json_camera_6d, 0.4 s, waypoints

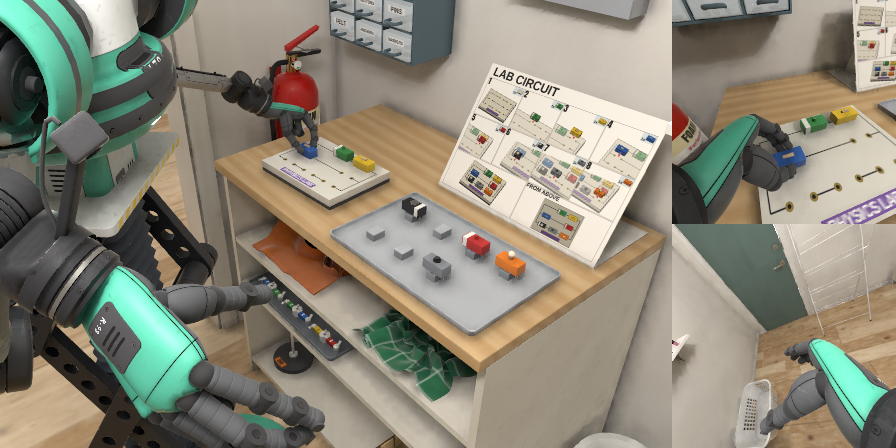R -42 97 471, 77 18 61, 34 69 -64, 96, tips 15 -12 123, 21 106 124, 4 106 125, -13 107 122, -28 104 102. L -75 -195 1580, 39 91 16, -75 42 -51, 20, tips 15 -29 124, 24 -64 125, 8 -64 125, -10 -43 56, -22 -42 51. Base. Camera 766, -2 -83 -56
{"right": {"position": [-0.042, 0.097, 0.471], "rotation": [0.540, -0.699, -0.468, 0.342, 0.691, -0.637], "gripper": 0.096, "thumb": [0.015, -0.012, 0.123], "index": [0.021, 0.106, 0.124], "middle": [0.004, 0.106, 0.125], "ring": [-0.013, 0.107, 0.122], "little": [-0.028, 0.104, 0.102]}, "left": {"position": [-0.075, -0.195, 1.580], "rotation": [0.533, -0.082, -0.842, -0.750, 0.416, -0.514], "gripper": 0.020, "thumb": [0.015, -0.029, 0.124], "index": [0.024, -0.064, 0.125], "middle": [0.008, -0.064, 0.125], "ring": [-0.010, -0.043, 0.056], "little": [-0.022, -0.042, 0.051]}, "base": [0.000, 0.000, 0.000]}

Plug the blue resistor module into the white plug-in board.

{"right": {"position": [-0.042, 0.098, 0.471], "rotation": [0.540, -0.699, -0.469, 0.342, 0.691, -0.637], "gripper": 0.096, "thumb": [0.015, -0.012, 0.123], "index": [0.021, 0.106, 0.124], "middle": [0.004, 0.106, 0.125], "ring": [-0.013, 0.107, 0.122], "little": [-0.028, 0.104, 0.102]}, "left": {"position": [-0.076, -0.212, 1.566], "rotation": [0.531, -0.081, -0.844, -0.750, 0.418, -0.512], "gripper": 0.023, "thumb": [0.015, -0.027, 0.124], "index": [0.024, -0.065, 0.125], "middle": [0.008, -0.066, 0.126], "ring": [-0.011, -0.043, 0.056], "little": [-0.021, -0.041, 0.052]}, "base": [0.000, 0.000, 0.000]}
